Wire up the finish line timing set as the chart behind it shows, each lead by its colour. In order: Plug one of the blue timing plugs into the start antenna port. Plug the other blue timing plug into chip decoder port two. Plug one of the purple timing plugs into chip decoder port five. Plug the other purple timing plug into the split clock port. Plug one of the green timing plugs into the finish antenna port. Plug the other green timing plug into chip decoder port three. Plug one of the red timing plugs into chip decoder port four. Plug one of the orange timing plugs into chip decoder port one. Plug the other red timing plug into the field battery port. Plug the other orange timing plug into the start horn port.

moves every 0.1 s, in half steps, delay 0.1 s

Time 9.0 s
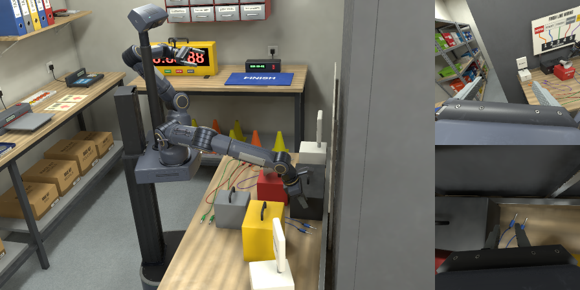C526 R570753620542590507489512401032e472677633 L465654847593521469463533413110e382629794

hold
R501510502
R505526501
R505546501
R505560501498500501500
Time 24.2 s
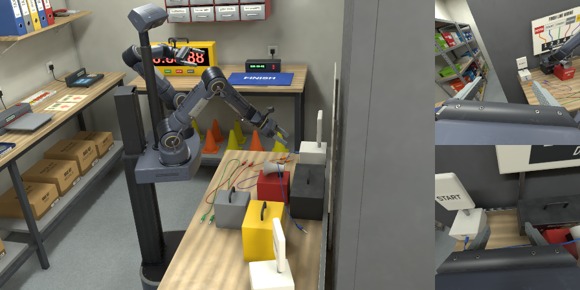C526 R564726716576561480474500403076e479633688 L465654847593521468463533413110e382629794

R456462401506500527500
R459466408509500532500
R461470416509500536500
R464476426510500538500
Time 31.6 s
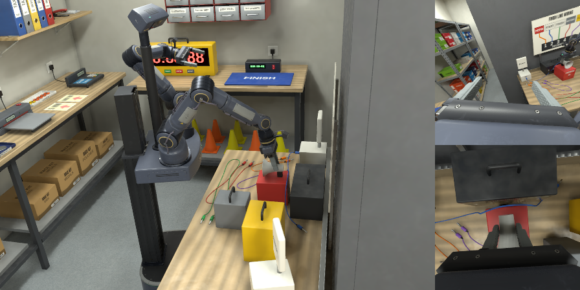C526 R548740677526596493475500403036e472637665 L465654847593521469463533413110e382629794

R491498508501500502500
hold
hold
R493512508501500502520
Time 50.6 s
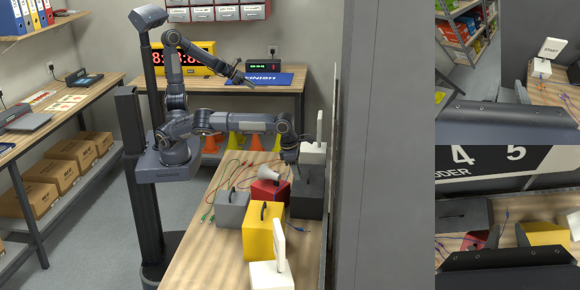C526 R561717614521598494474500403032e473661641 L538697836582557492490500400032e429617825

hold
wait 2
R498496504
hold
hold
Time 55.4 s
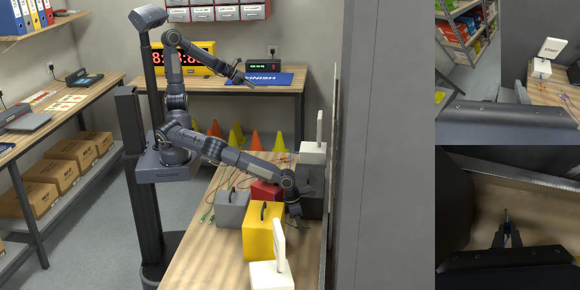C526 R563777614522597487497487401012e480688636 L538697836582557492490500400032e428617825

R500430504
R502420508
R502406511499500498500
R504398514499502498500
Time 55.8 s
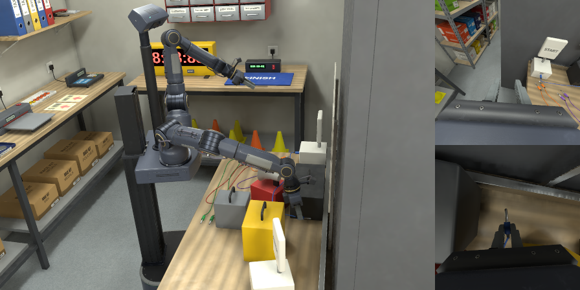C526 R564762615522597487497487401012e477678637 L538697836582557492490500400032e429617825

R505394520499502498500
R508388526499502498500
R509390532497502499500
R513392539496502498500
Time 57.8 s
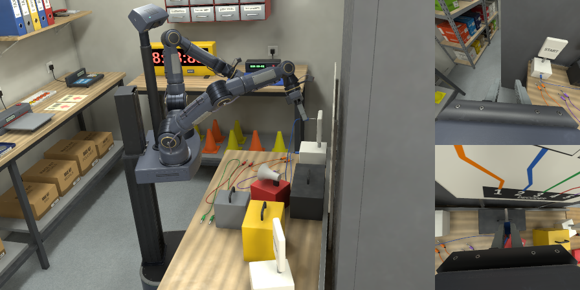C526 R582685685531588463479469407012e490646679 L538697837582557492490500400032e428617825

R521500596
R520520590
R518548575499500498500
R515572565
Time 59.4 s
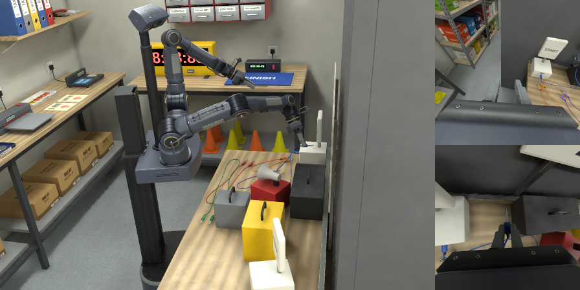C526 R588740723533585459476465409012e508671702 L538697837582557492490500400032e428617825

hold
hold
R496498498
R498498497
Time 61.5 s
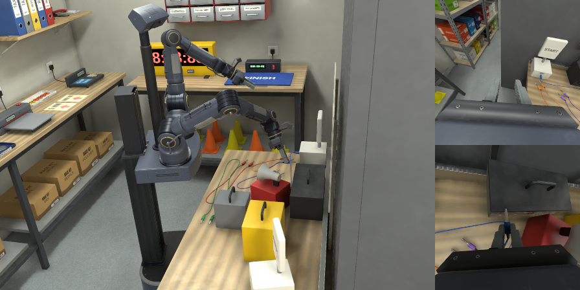C526 R560750698533585459476466409012e495655674 L538697837582557492490500400032e429617825

R454546453
R469556467
R485558478
R496552489
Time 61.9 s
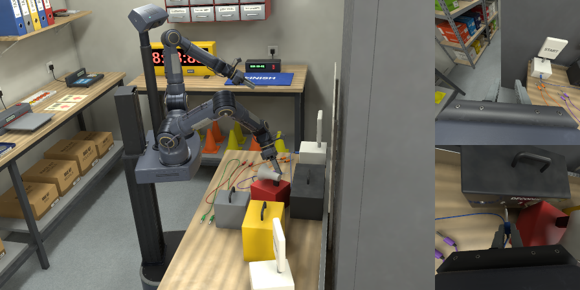C526 R552760689533585459476465409012e495657670 L538697837582557492490500400032e428617825

R499546491
R501526497
hold
hold
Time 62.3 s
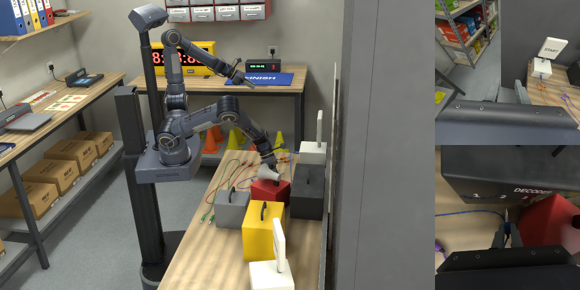C526 R552768688533585459476465409012e497662671 L538697837582557492490500400032e428617825

hold
R502496499504502502500 L497498499
R504494500508504507500
R505494501512504509500
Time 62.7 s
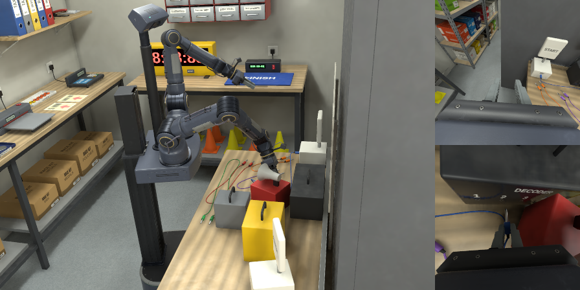C526 R553767688530587461476467409012e497662670 L538697837582557492490500400032e428617825

R505496501516506512500
R506496503517506513500
R507496500517504513500
R505500501513502511500
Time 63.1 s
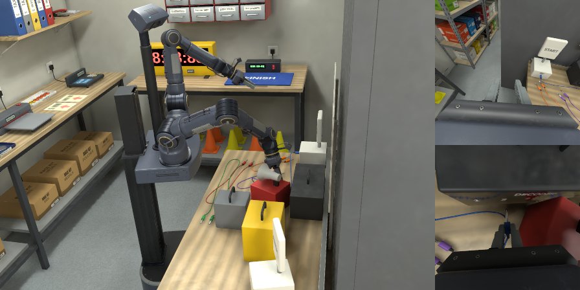C526 R554767688521593470475476406012e496663666 L538697837582557492490500400032e428617825

R503506501511502507500
R503514501
R502520499
R508518498
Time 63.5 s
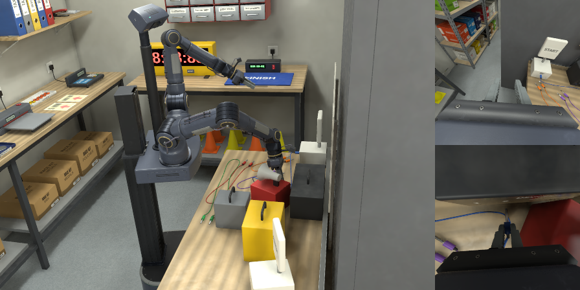C526 R555770688517595475475480405012e496666664 L538697837582557492490500400032e428617825

R513510495
R510502497
R503500498
hold
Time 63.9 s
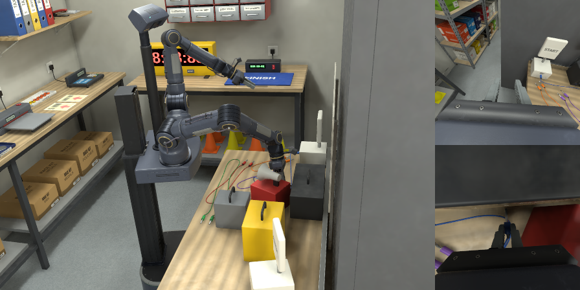C526 R557771688517595475475480405012e497668665 L538697837582557492490500400032e428617825

hold
R497498499
hold
R497500499495500496500
R497502499488498486500
R500502500487496485500
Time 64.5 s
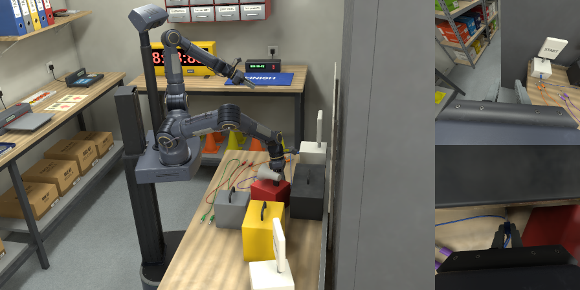C526 R557772688519594473475478406012e498667666 L538697837582557492490500400032e428617825

R501500502492496491500
R504498500
R508498498
R510498497
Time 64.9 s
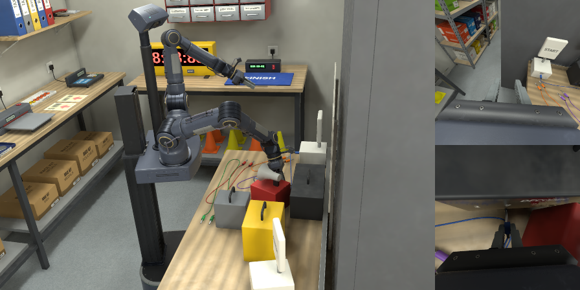C526 R558772688526591468475474407012e498667668 L538697837582557492490500400032e428617825

R508500498
R505498497
hold
hold
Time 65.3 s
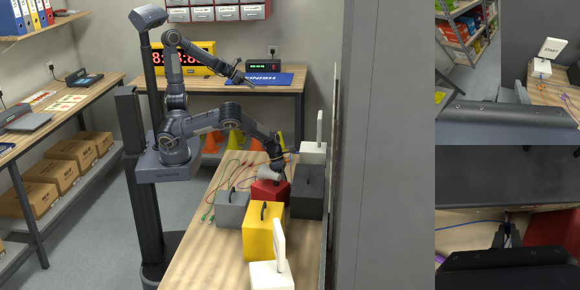C526 R560772687525591468475474407012e499667668 L538697837582557492490500400032e428617825

hold
R503498498
R510498497
R516498495
R519500493
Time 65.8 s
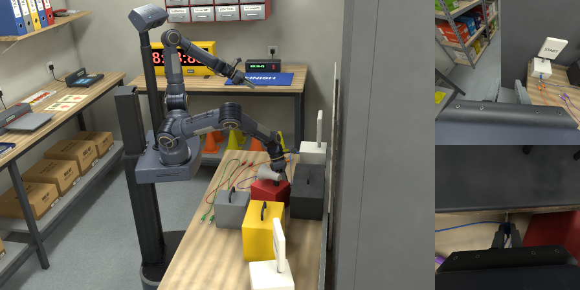C526 R561772687525591468475474407012e499668668 L538697837582557492490500400032e428617825

R524500493499500498500
R523500491
R526498492
R527498491
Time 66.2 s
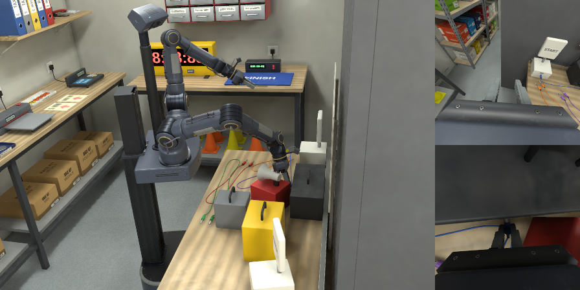C526 R564772686524592468475474407012e500670669 L537697837582557492490500400032e428617825

hold
R510498497
hold
hold
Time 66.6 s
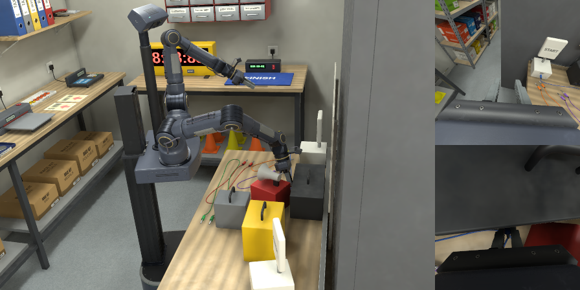C526 R566772686524592468475474407012e501671669 L538697837582557492490500400032e429617825

R503498498
R497496499
hold
hold
hold
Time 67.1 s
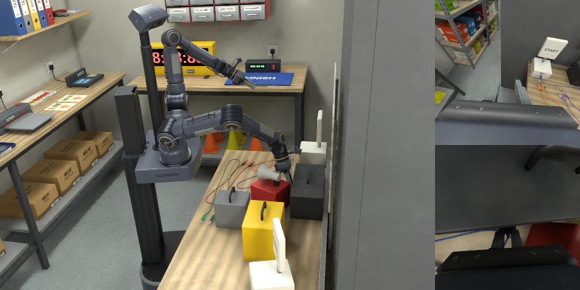C526 R566772686525591468475474407012e500670669 L538697837582557492490500400032e429617825

R497496499499500498510
R497496499499500498509
hold
hold
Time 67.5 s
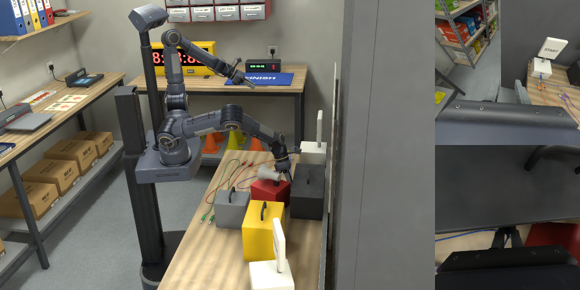C526 R566772686526591468475474407013e500670669 L538697837582557492490500400032e428617825

hold
hold
R498494504
R494484506
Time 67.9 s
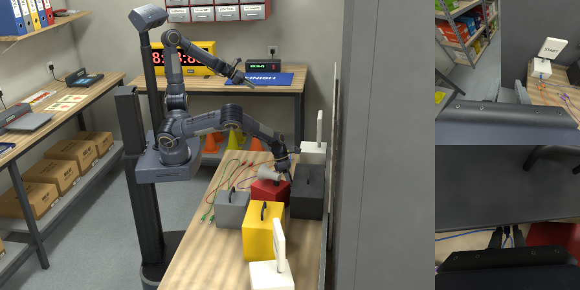C526 R565771686526591468475474407021e500669669 L538697837582557492490500400032e428617825

R492472507
R492464507
R492456507501502502500
R491448508
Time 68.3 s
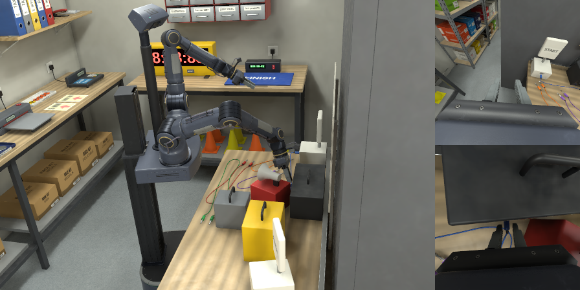C526 R564764687525591468475474407021e498665669 L538697837582557492490500400032e428617825

R495440503503502501500
R498438497505504501500
R504444486506506503479
R509450479507506505500
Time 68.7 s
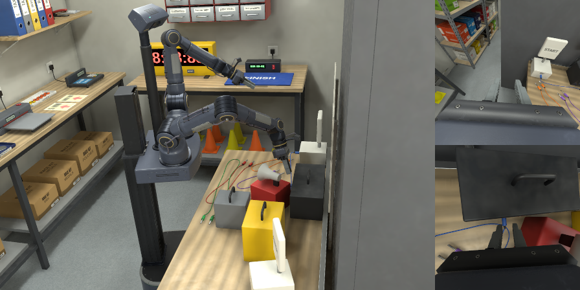C526 R564752687523593470472477407021e494659667 L538697837582557492490500400032e428617825

R514452469510508506500
R520448451516512507500
R523446431519516510500
R519448417522518510500
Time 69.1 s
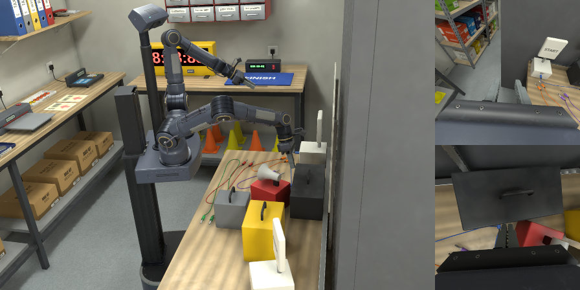C526 R568742677516596478466485407000e490658662 L538697837582557492490500400032e428617825

R508456410524518509500
R497460403526518508500
R485466407528518509500
R474472416531518510500
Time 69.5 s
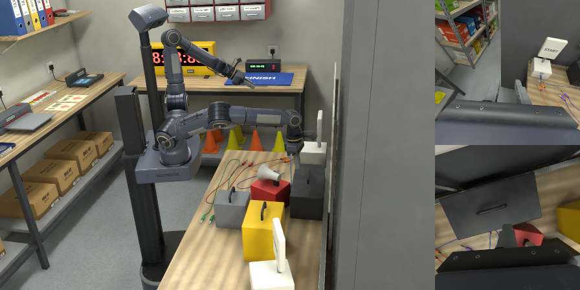C526 R569733657508600496454499411000e487662654 L538697837582557492490500400032e428617825

R464480433533518509500
R457484453534518506500
R454490473533518504500
R452498489533516504500
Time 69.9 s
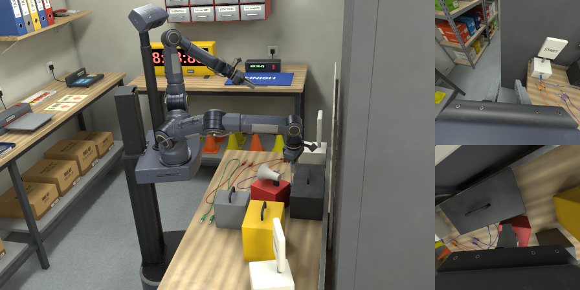C526 R561730647504598519443518420000e481666645 L538697836582557492490500400032e428617825

R455508498528514505500
R464520505524510502500
R474528508517508502500
R485532506510504501500
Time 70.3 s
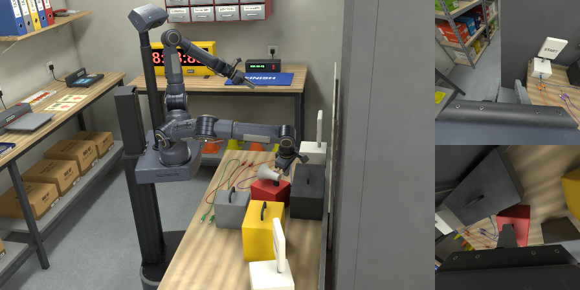C526 R553734647504593536436530429000e474668638 L538697836582557492490500400032e428617825

R491526505
hold
hold
hold
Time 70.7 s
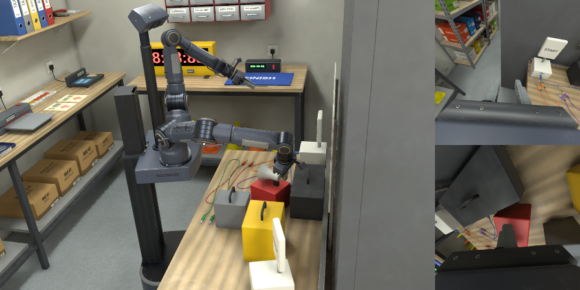C526 R552737647504593537436531430000e473669637 L538697836582557492490500400032e428617825

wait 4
R498512504
R498528504
R498542504
R498544501
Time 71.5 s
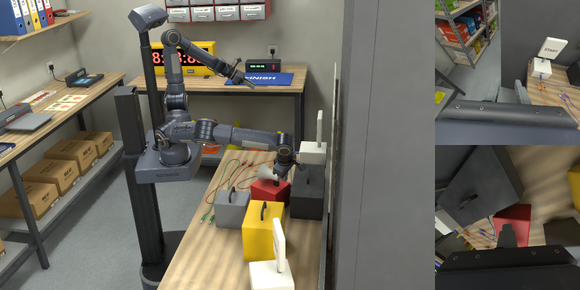C526 R552741648504593537436531430000e474672636 L538697836582557492490500400032e428617825

R497544502
R497546502500498500500
R498546504
R499546503
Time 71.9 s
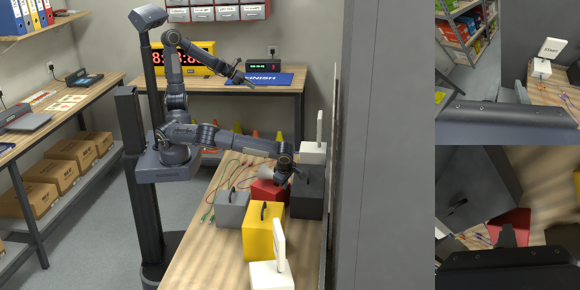C526 R552752648503593537436531429000e475677635 L538697836582557492490500400032e428617825

R498544501
R498546501
R498544501
R498544501
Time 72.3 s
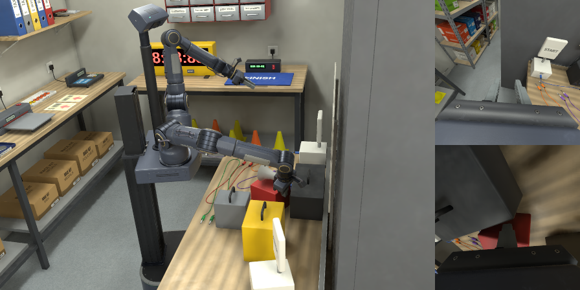C526 R552761648503593538436531429000e477682635 L538697836582557492490500400032e428617825

R498538501
R498526501
R495514503
R492504507
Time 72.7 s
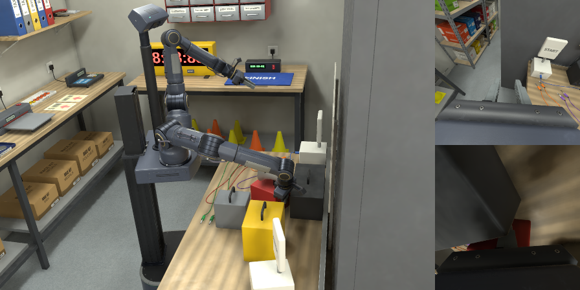C526 R552769648503593538436531429000e477686635 L538697836582557492490500400032e429617825

R492498509
R491496512
R488498519
R481498527501498502540
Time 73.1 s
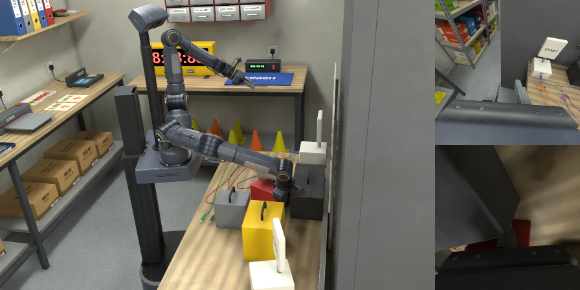C526 R552769649505593537436531430000e476684634 L538697836582557492490500400032e429617825

R475500537496498509540
R469500543490498515540
R472498544488498516540
R471500542489498518540
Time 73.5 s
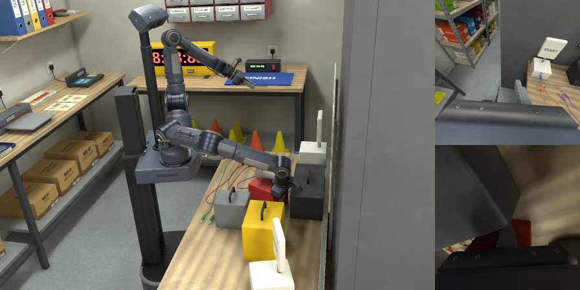C526 R549769652501595530434523428006e477679636 L538697836582557492490500400032e429617825

R467502540488498519539
R466504538486498520500
R464506537488498519500
R464506534488498519500
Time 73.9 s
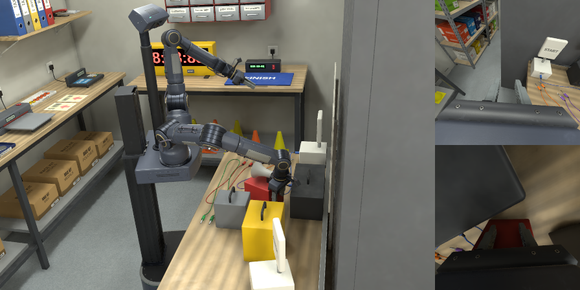C526 R545769657492598521433510427052e480676639 L538697836582557492490500400032e428617825

R464506534
R465506536
R463506535503498505500
R463504535
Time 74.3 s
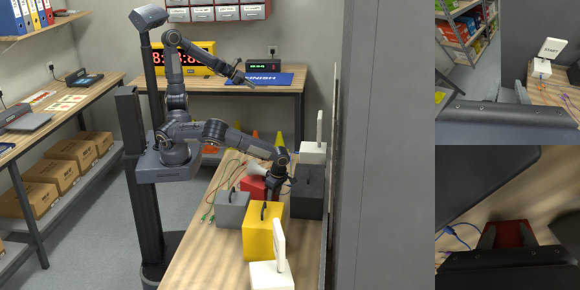C526 R540771662487598514432501426052e481672642 L538697836582557492490500400032e428617825

R463504535
R463502533503498505500
R463500535
R464500534
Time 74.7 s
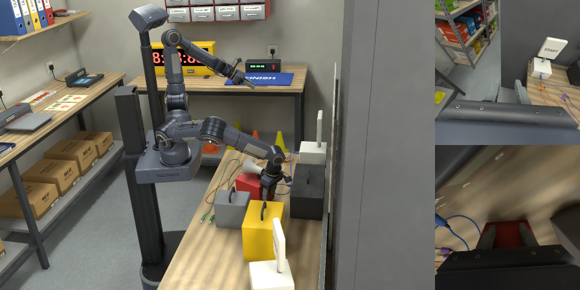C526 R535771667486598514433501426052e480670642 L538697836582557492490500400032e428617825

R461500536
R463500535
R469500530
R476500523
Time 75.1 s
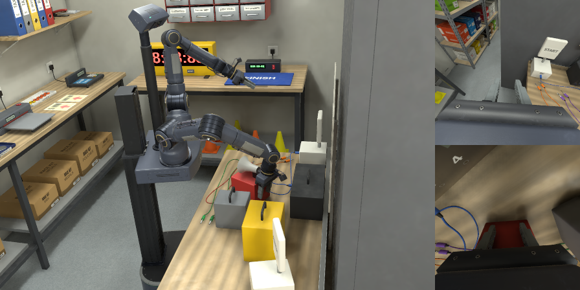C526 R530771671486598514433500426052e479667642 L538697836582557492490500400032e428617825

hold
hold
hold
R498492504503498505480
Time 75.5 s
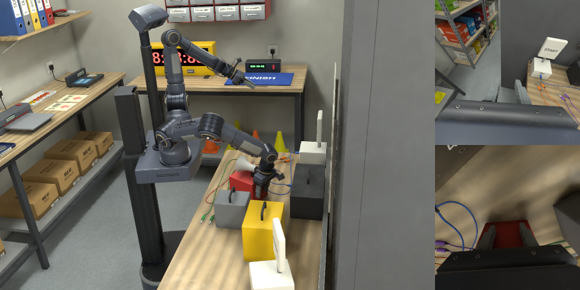C526 R529772672485598514433500426052e478667642 L538697836582557492490500400032e428617825

R505480497
R509458495
R506438494
R502426499
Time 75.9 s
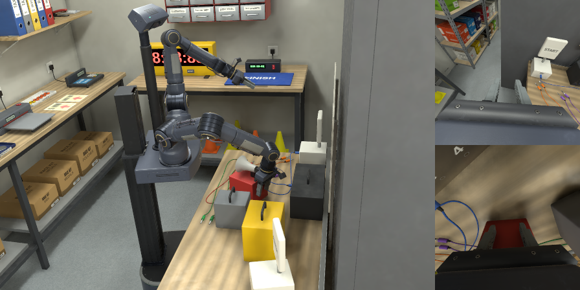C526 R530766671483597515433500425037e477664643 L538697837582557492490500400032e428617825

R498422501
R498420501
R498420501
R498424501e477470504
